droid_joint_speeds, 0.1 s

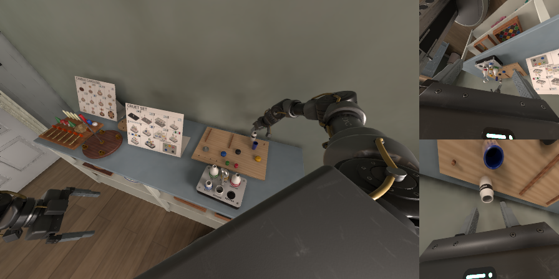R joints 70 60 -109 62 -29 0 107, 577 -617 128, 42 -6 -91, 16 99 0, 49. L joints 102 63 -119 126 -43 14 55, 389 249 319, -7 -57 -82, 99 -13 0, 110. Torso joints 892. Base. Camera 120 -35 814, 58 -29 -76, -45 -89 0

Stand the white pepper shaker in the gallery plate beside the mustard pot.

[-0.05, -0.03, 0.01, -0.05, 0.03, 0.01, 0.00, 0.56, 0.00, 0.00, 0.00, 0.00, 0.00, 0.00, 0.00, 0.00, 0.000, 0.000, 0.000, 0.00]
